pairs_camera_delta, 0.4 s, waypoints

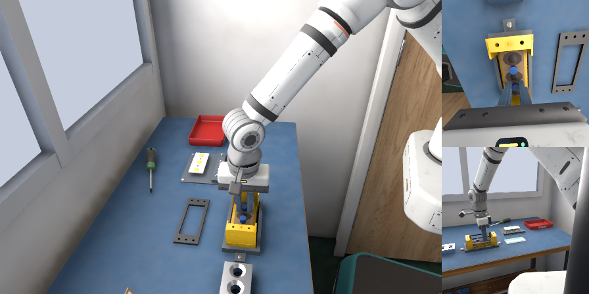R 56 144 752, 5 80 60, -99 -5 15, 14. Camera 1371, -3 -84 -54

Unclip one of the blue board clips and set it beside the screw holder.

position x=+0 y=-10 z=-5 rotation rx=-4.5 ry=-0.3 rz=+0.6 grip=-13
